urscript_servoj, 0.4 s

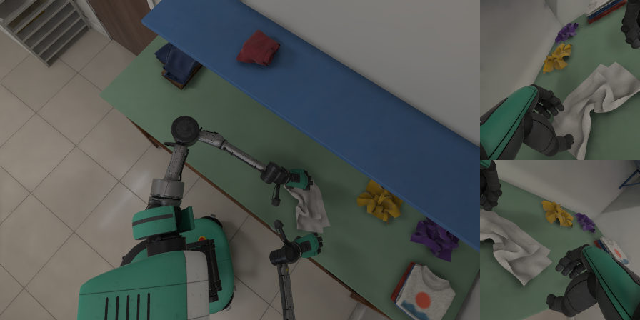R joints 115 18 -108 103 51 -69 95, 559 53 80, 13 5 -99, 99 6 13, 42, tips 15 18 124, 21 75 126, 4 76 126, -12 77 122, -28 79 109. L joints 126 70 -121 113 64 -40 43, 581 260 79, 13 -4 -99, -97 22 -13, 43, tips 15 -18 124, 21 -76 125, 4 -76 126, -13 -76 121, -28 -78 110. Torso joints 165. Base. Camera 312 106 1219, 5 27 -96, 98 -19 0
servoj([2.0072, 0.3212, -1.8783, 1.7973, 0.8931, -1.2045, 1.6520]) # right
rq_move(142) # right
set_thumb([0.015, 0.018, 0.124]) # right
set_index([0.021, 0.075, 0.126]) # right
set_middle([0.004, 0.076, 0.126]) # right
set_ring([-0.012, 0.077, 0.122]) # right
set_little([-0.028, 0.079, 0.109]) # right
servoj([2.1913, 1.2286, -2.1204, 1.9672, 1.1090, -0.6994, 0.7581]) # left
rq_move(142) # left
set_thumb([0.015, -0.018, 0.124]) # left
set_index([0.021, -0.076, 0.125]) # left
set_middle([0.004, -0.076, 0.126]) # left
set_ring([-0.013, -0.076, 0.121]) # left
set_little([-0.028, -0.078, 0.110]) # left
set_torso([0.165])
set_base([0.000, 0.000, 0.0000])

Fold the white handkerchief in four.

servoj([1.9147, 0.1067, -1.8598, 1.3828, 1.0365, -1.1492, 1.4507]) # right
rq_move(143) # right
set_index([0.021, 0.076, 0.125]) # right
set_middle([0.004, 0.076, 0.125]) # right
servoj([2.1316, 1.0711, -2.1366, 1.6870, 1.3673, -0.6588, 0.5248]) # left
set_thumb([0.015, -0.018, 0.125]) # left
set_middle([0.004, -0.076, 0.125]) # left
set_torso([0.166])
